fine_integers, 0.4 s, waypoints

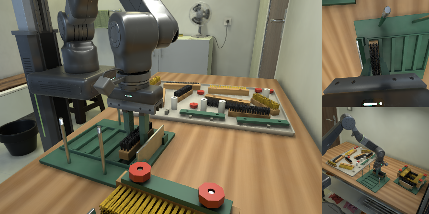R 500 -401 47, 0 0 -100, -100 9 0, 23. Base. Camera 693 -799 301, -30 88 -38, 95 32 -1
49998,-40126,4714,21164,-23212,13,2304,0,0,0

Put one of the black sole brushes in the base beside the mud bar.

49959,-40232,3310,21163,-23212,17,1315,3,-3,0
